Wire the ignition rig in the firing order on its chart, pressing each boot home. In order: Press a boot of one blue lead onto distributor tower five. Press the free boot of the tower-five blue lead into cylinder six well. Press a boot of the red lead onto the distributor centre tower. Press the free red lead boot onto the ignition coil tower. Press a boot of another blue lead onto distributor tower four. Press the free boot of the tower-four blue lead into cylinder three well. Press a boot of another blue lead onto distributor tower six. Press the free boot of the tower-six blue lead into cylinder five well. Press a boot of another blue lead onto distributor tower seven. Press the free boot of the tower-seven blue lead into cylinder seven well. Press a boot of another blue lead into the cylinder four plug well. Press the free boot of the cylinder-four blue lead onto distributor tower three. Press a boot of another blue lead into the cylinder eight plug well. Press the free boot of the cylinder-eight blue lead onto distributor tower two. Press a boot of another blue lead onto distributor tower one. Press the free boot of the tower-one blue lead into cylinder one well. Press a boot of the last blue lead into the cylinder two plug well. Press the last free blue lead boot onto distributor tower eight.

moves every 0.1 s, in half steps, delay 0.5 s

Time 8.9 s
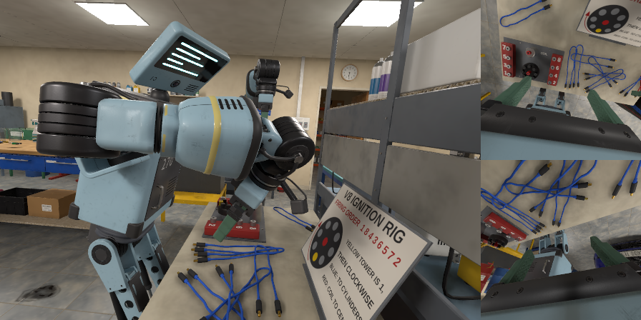C509 R495549370458584535461518410110e443497333 L519505462500600501491501400110e502482531

R501486489490502503500e507478509
R501486489492502502500e502484506
R500492492494500502500e499486504
R500494494496500501500e499486504
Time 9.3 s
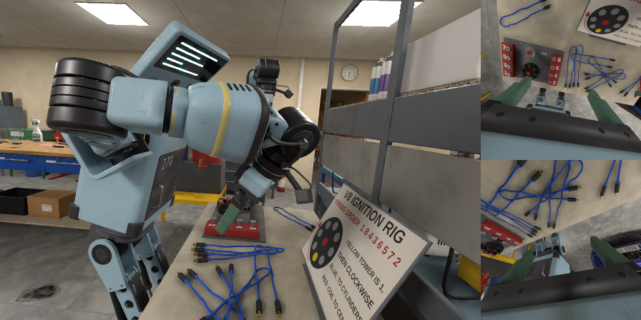C509 R496546368456585528459509409110e445492335 L519505462500600501491501400110e502481531

R499498496496502501500
hold
R500498500
hold
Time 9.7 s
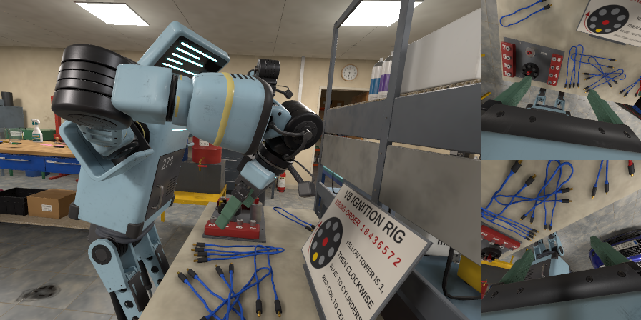C509 R496543365455586522458502409110e445486337 L519505462500600501491501400110e502481531

hold
R489520484501498502496e491522490
R478540465501496504479e480538481
R467558449504492505500e478536481
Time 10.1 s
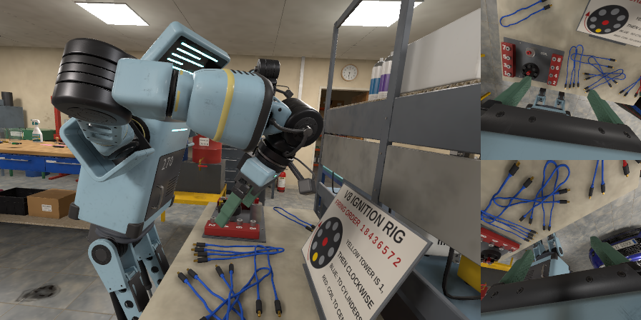C509 R496543365455587521457500410110e446486337 L519505463500600501491501400110e502482531

R461568442505488509479
R459570441505488511500
R458572439504486513479e489542489
R458570439503486512500
R460570438503486512479
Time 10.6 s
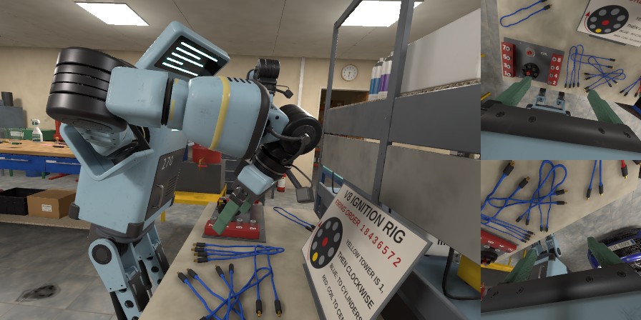C509 R494547361453586521458500409092e444490335 L519505463500600501491501400110e502481531

R460570438503486512500
R461572440503486512483e504536499
R461572442501488512500
R462572446501490510500
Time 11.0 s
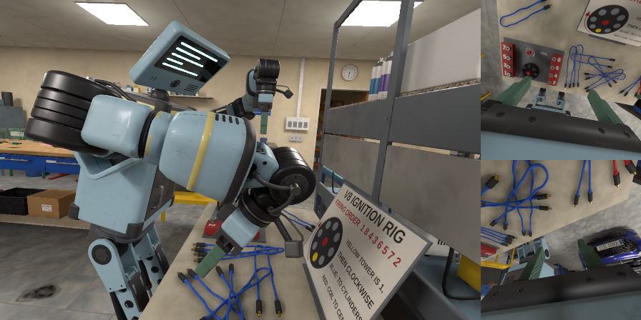C509 R485562348445581519467500405057e441498332 L519505463500600501491501400110e502482531

R472570460
R484566473500496500500e514534505
R494558487e512536505
R497550497
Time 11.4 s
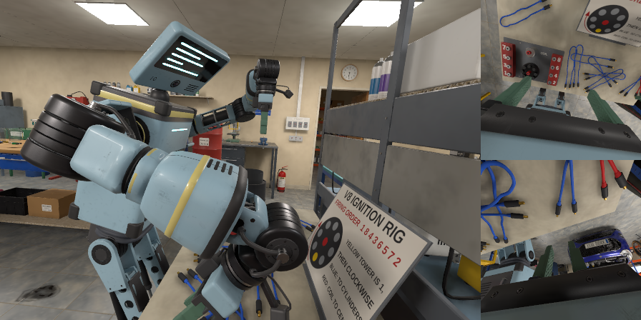C509 R476578334436575515478501403023e441506332 L519505463500600501491501400110e502482531

R498528501
R500508500
hold
hold
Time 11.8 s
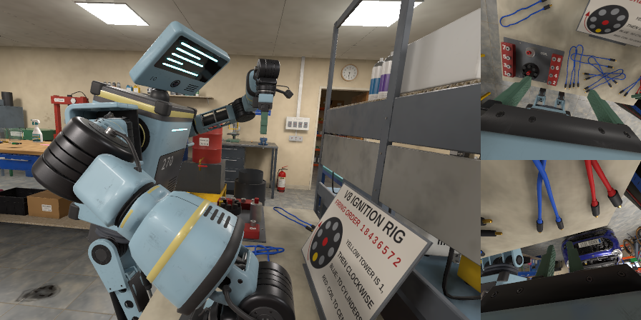C509 R470593325431571513483501402023e444513333 L519505462500600501491501400110e502482531

R486518502499500502500
R474534505
R480536503
R492528500
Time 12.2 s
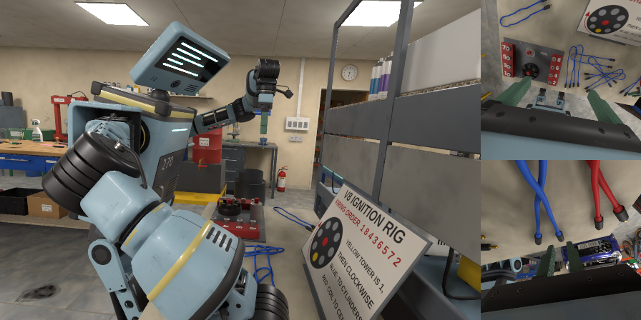C509 R470600324431572512483501401023e445517333 L519505462500600501491501400110e502482531

R498516501
hold
hold
R500500500500498500477
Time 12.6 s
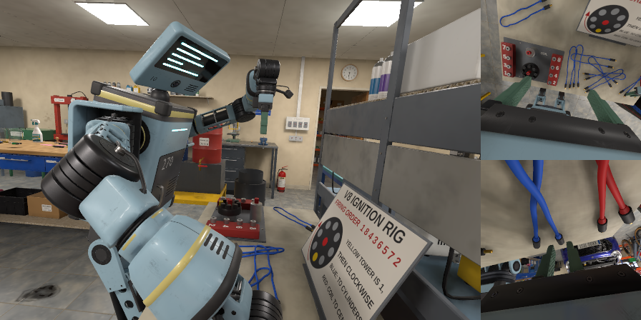C509 R467604325431571512483500401023e445518333 L519505463500600501491501400110e502482531

hold
hold
hold
hold
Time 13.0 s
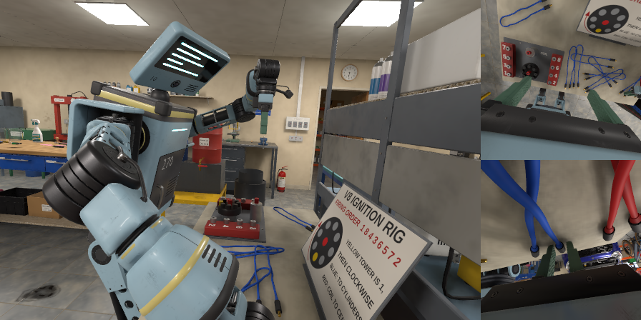C509 R466608325431571512483500401023e445520334 L519505462500600501491501400110e502482531

hold
R508470498501500496500
R516440498500502492500
R524416497499502488500
R528406496498500484500
R536402494497500482500
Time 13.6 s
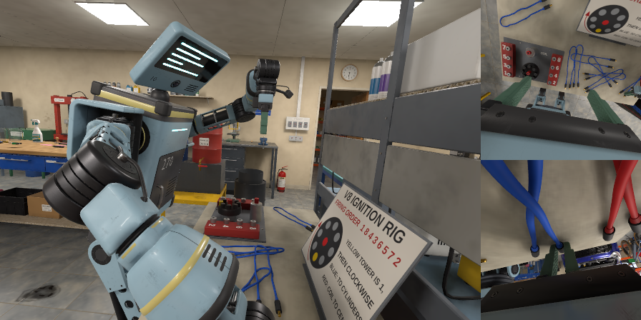C509 R466608325431571511484500401013e445520334 L519505462500600501491501400110e502482531

R542404495497500480500
R548406493496500476500
R550406492494500471500
R550406492493500467500
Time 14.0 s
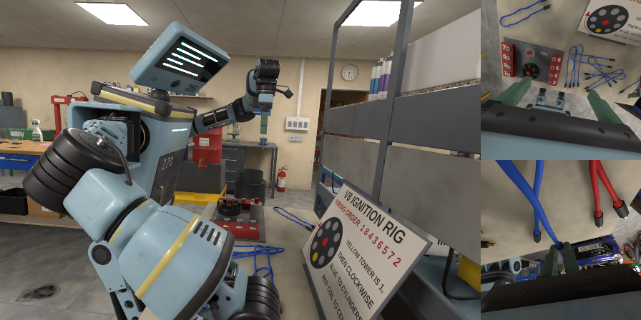C509 R469596324435575511483500401013e440515331 L519505462500600501491501400110e502482531

R548406493495500466500
R550406492495500466500e489474499
R550406492493500469500
R548404493495500474500
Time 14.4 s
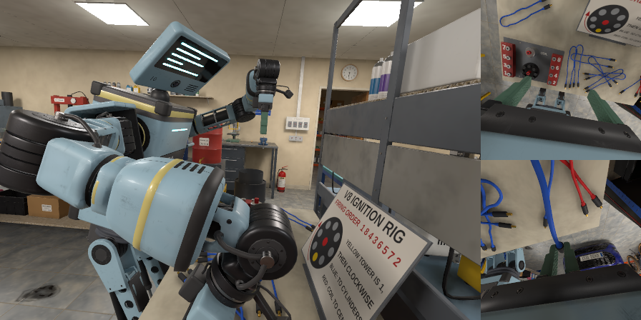C509 R478575323449585509484500401013e432509329 L519505462500600501491501400110e502482531

R544404494497500482500
R538400496496500487500
R534398495496500485500
R532398495497500480500e518460512
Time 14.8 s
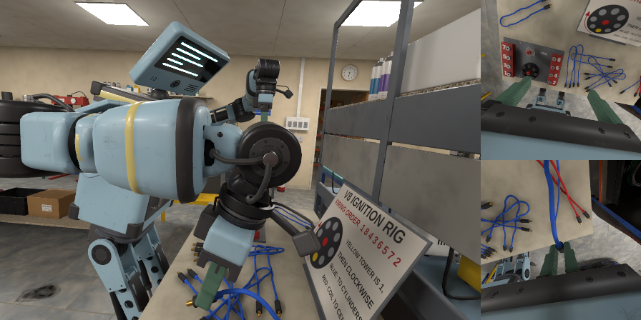C509 R490554322472596505484500401013e428504328 L519505462500600501491501400110e502482531

R530398496496500478500e516456514
R530398496496500478500e519460517
R532398495496500478500e522456521
R532400495494500479500e527450524
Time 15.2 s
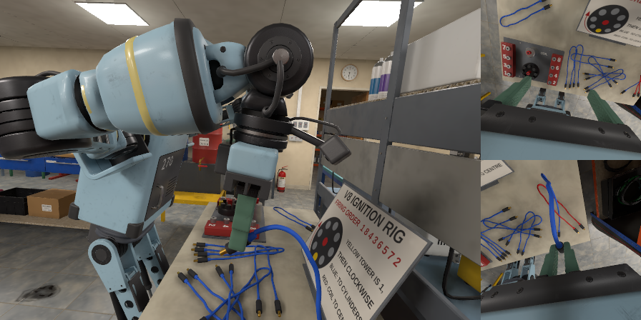C509 R499532320488599502483500401013e432498330 L519505462500600501491501400110e502482531

R532396495494500479500
R530400496496500478500
R530402496497500480500
R526420497496500487500
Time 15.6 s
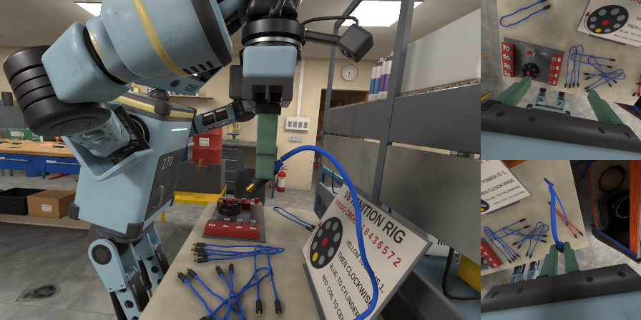C509 R506509319504600500483500401013e436488333 L519505462500600501491501400110e502481531

R520442499
R510468497
R504490499499500498500
R499500498
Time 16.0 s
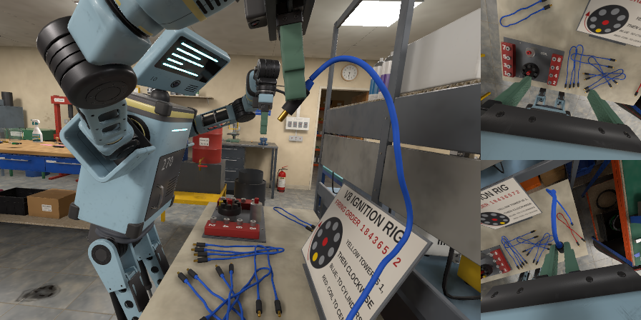C509 R513486318519598497483500401013e443477340 L519505463500600501491501400110e502482531

hold
hold
hold
hold
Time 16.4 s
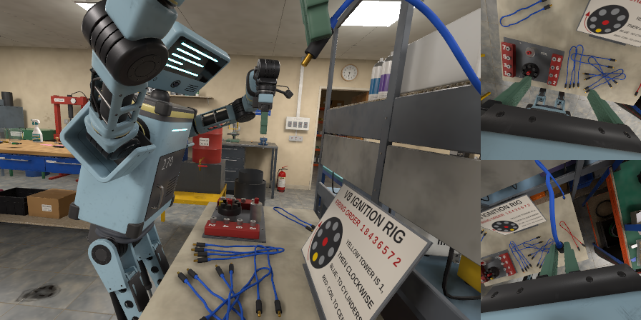C509 R518472318525597496484500401013e451468349 L519505463500600501491501400110e502482531

R501500502
hold
hold
hold
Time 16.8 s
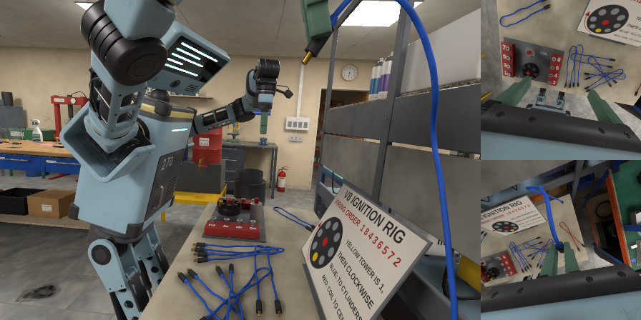C509 R517472318526597496483500401013e450468349 L519505462500600501491501400110e502482531

hold
hold
hold
hold
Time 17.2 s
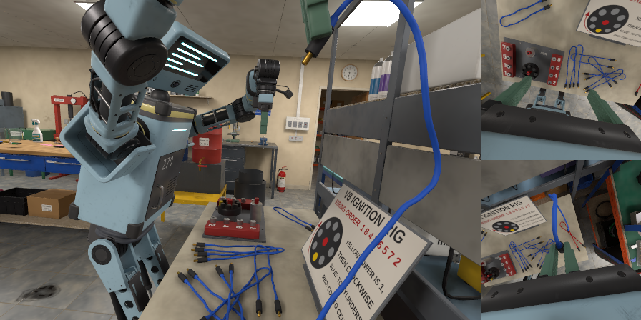C509 R517472318526597496483500401013e450468349 L519505462500600501491501400110e502482531

hold
hold
hold
hold
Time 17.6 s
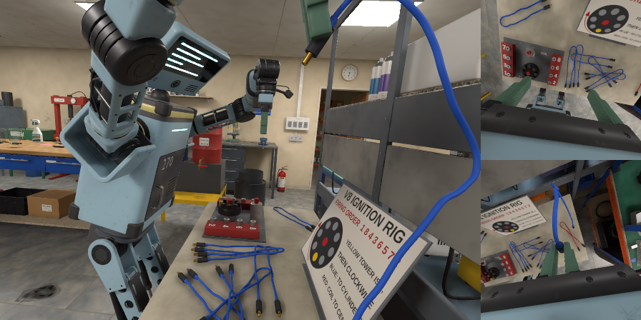C509 R518472318526597496483500401013e450468349 L519505462500600501491501400110e502482531

hold
hold
hold
hold
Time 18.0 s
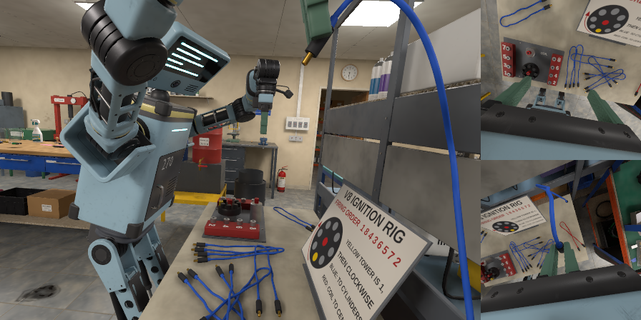C509 R518472318526597496483500401013e450468349 L519505462500600501491501400110e502482531

hold
hold
hold
hold
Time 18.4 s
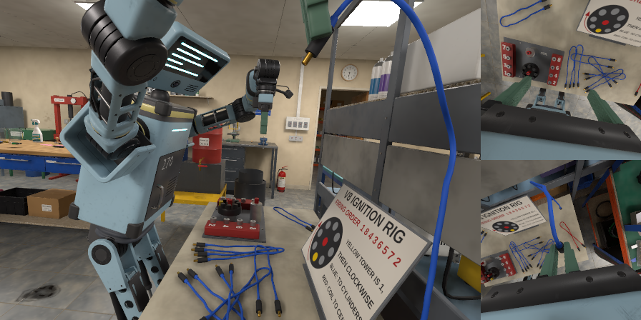C509 R518472318526597496483500401013e450468349 L519505462500600501491501400110e502482531

hold
hold
hold
hold
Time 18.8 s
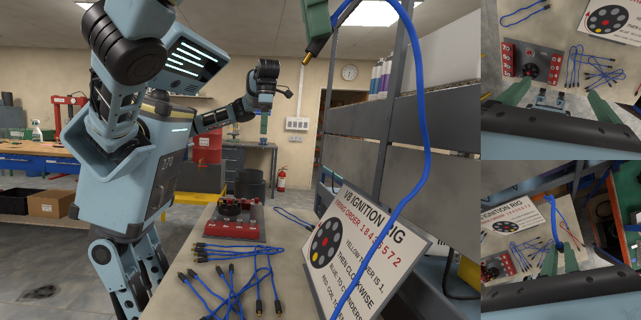C509 R518472318526597496483500401013e450468349 L519505462500600501491501400110e502482531

hold
hold
hold
hold
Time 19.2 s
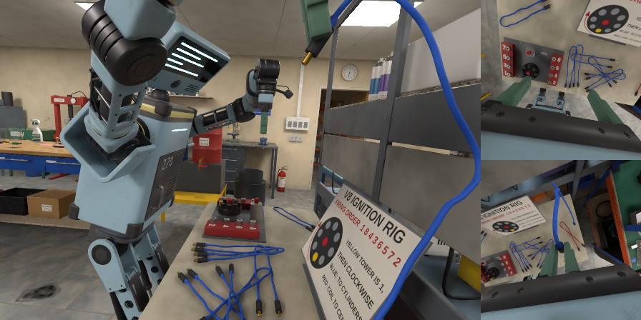C509 R518472318526597496483500401013e450468349 L519505462500600501491501400110e502482531

hold
hold
hold
hold
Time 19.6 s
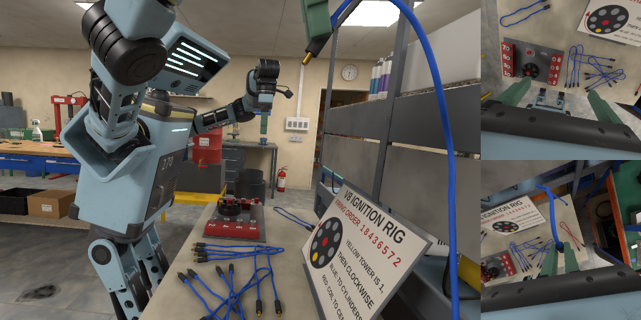C509 R518472318526597496483500401013e450468349 L519505462500600501491501400110e502482531

hold
hold
hold
hold
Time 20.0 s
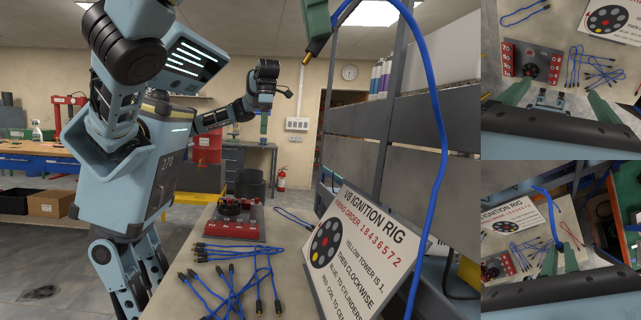C509 R518472318526597496483500401013e450468349 L519505462500600501491501400110e502482531

hold
hold
hold
hold
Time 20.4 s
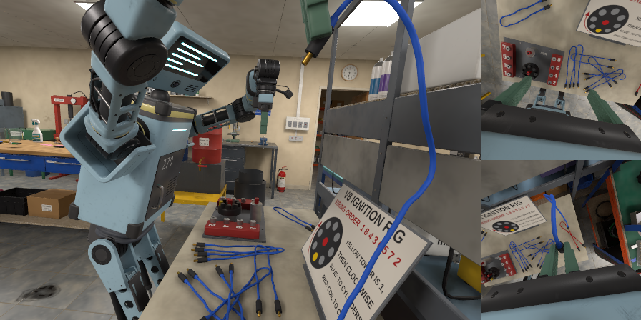C509 R518472318526597496483500401013e450468349 L519505462500600501491501400110e502482531

hold
hold
hold
hold
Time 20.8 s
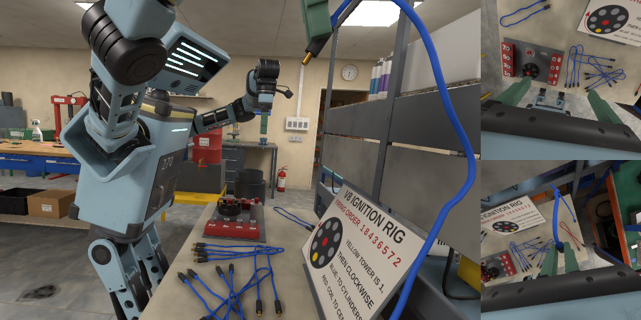C509 R518472318526597496483500401013e450468349 L519505462500600501491501400110e502482531

hold
hold
hold
hold
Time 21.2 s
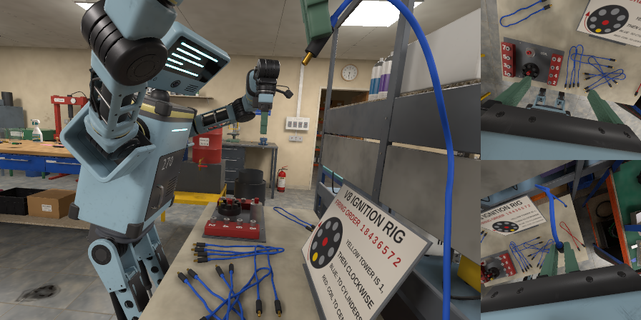C509 R518472318526597496483500401013e450468349 L519505462500600501491501400110e502482531

hold
hold
hold
hold
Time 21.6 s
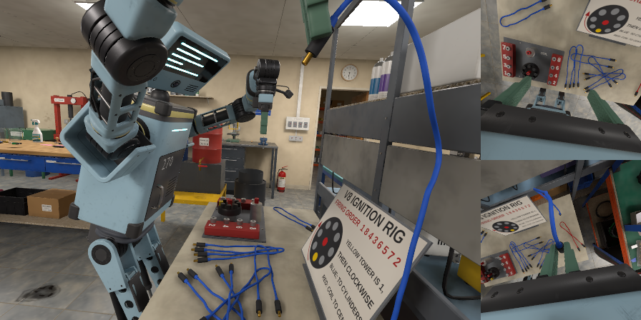C509 R518472318526597496483500401013e450468349 L519505462500600501491501400110e502482531

hold
hold
hold
hold
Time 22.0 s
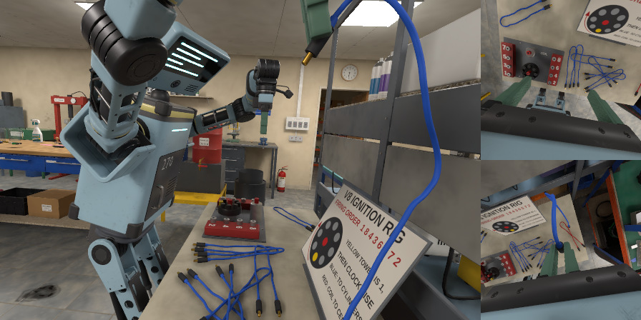C509 R518472318526597496483500401013e450468349 L519505462500600501491501400110e502482531

hold
hold
hold
hold
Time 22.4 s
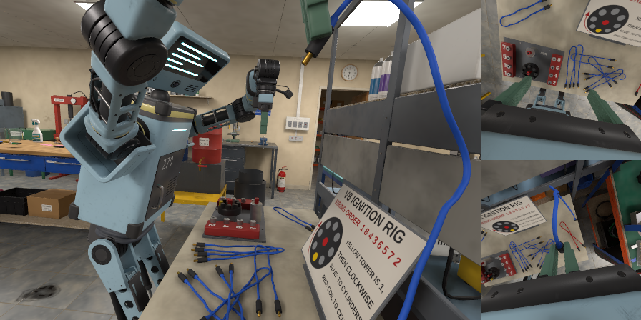C509 R518472318526597496483500401013e450468349 L519505462500600501491501400110e502482531

hold
hold
hold
hold
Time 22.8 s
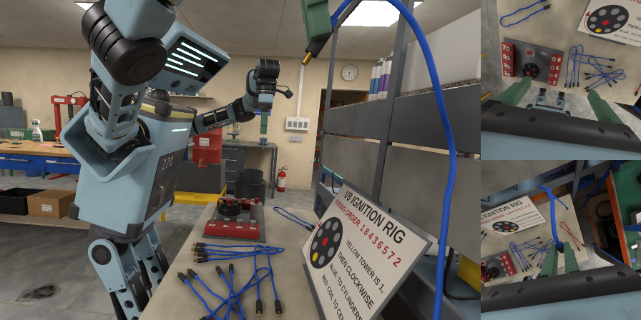C509 R518472318526597496483500401013e450468349 L519505462500600501491501400110e502482531

hold
hold
hold
hold
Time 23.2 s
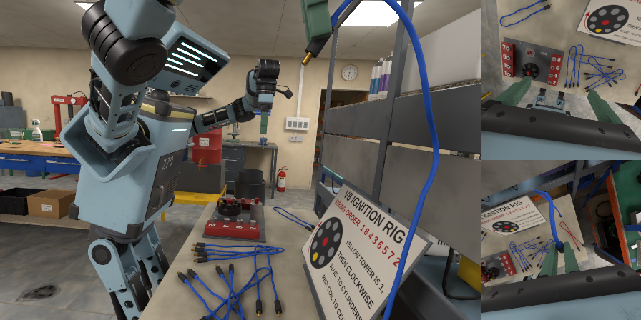C509 R518472318526597496483500401013e450468349 L519505462500600501491501400110e502482531

hold
hold
hold
R501508527
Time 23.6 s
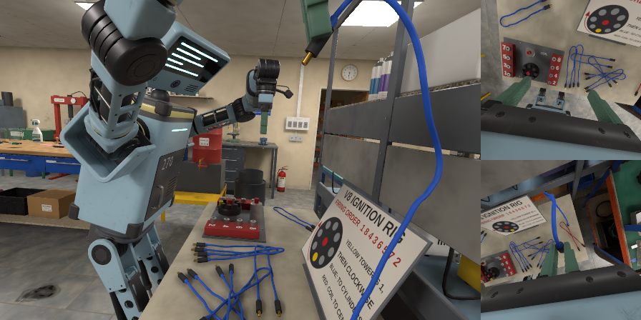C509 R518472318526597496483500401013e450468349 L519505462500600501491501400110e502482531

R501516558e468524465
R498522575e461528465
R496522582500500500500
R497524586
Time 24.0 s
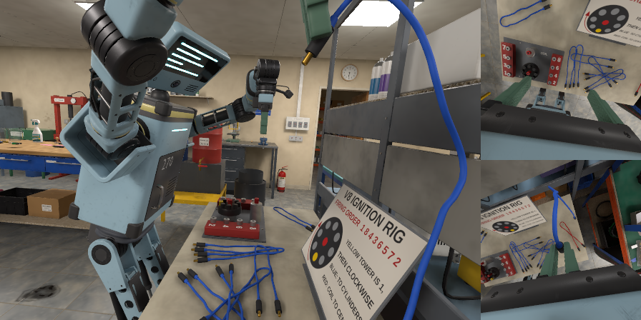C509 R518472318526597496483500401013e450468349 L519505462500600501491501400110e502482531

R499526587
R499526587
R499524587e497506497
R497524588
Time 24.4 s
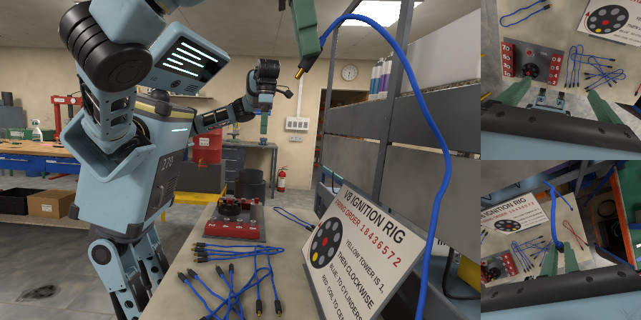C509 R518476328526596495483499401013e445472343 L519505462500600501491501400110e502482531

R497526588
R501528585
R505534584
R506538581500498500500e513494509
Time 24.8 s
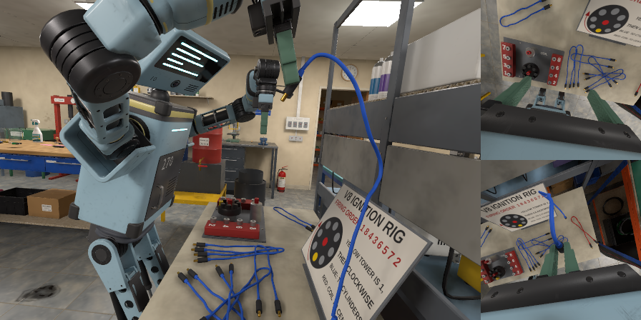C509 R517481348526596495483499401013e443477340 L519505462500600501491501400110e502482531

R505540579500496500500
R505540579502494499500
R507544579502494499500
R507544577500494500500
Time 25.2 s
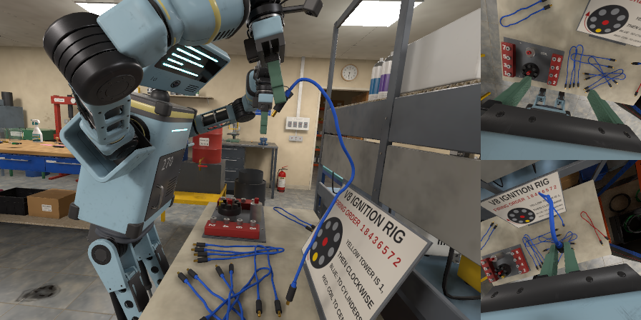C509 R516487367526596495483499401013e444477340 L519505463500600501491501400110e502482531

R507544579500494500500
R507542579500494500500e534494524
R506540575e532492526
R506536565501496498500e530494525
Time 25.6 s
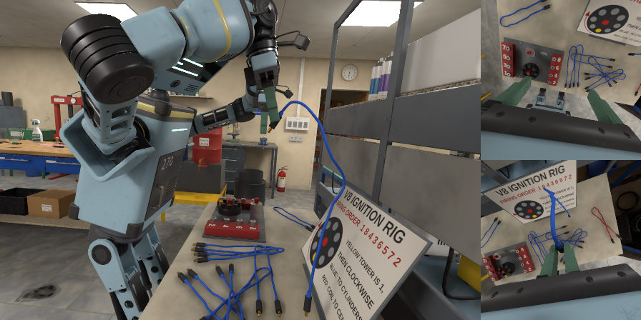C509 R517496385526597496486500401013e448477343 L519505463500600501491501400110e502482531

R503534555
R494534547
R486542545499496498500
R477556552498488494500
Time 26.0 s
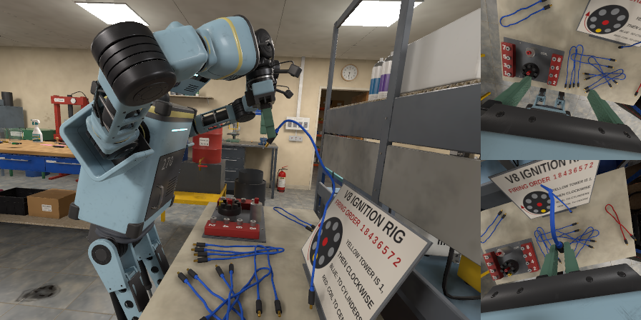C509 R518506402526597497490499400013e456476347 L519505462500600501491501400110e502482531

R473566561499482488500
R474568570500478485500
R477566575502476483500e529512521
R479562581502476483500e536508534
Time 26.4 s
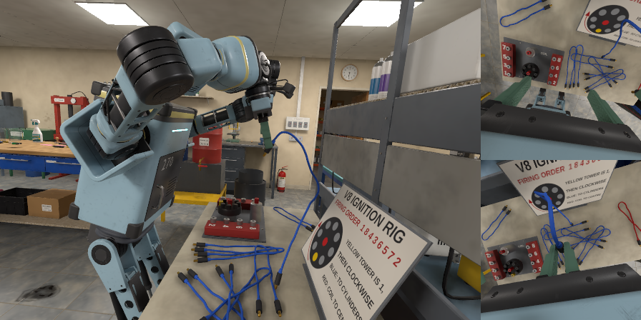C509 R518514415527596498492500400013e462476352 L519505463500600501491501400110e502482531

R482556586502476483500e543506544
R485552589504474484500
R488542592506474484500
R491538596506474484500
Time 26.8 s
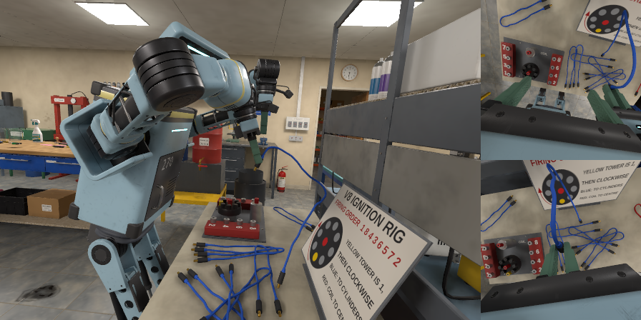C509 R512528428534594501504499400013e467479355 L519505462500600501491501400110e502482531

R492536598506474484500e545518573
R494534597506476484500e541520574
R494532597508476483500e537526573
R496534597508474483500e534534571
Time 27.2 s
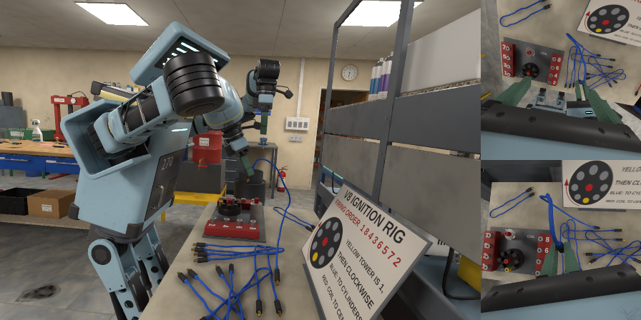C509 R507542449545588511526499403013e479482368 L519505463500600501491501400110e502482531

R496534597508474483500e530536571
R496534597508474485500e526540570
R496534597509476487500e521542569
R496540590508482490500e515546570
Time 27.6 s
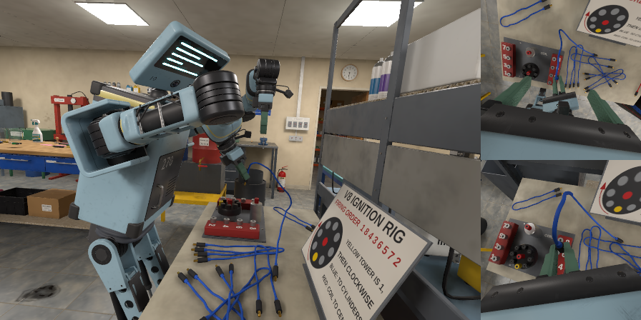C509 R505549468551583523541499409013e486485381 L519505462500600501490501400110e502481531

R497544580506490492500e511546570
R499552556
R500562531500498500500
R504556513
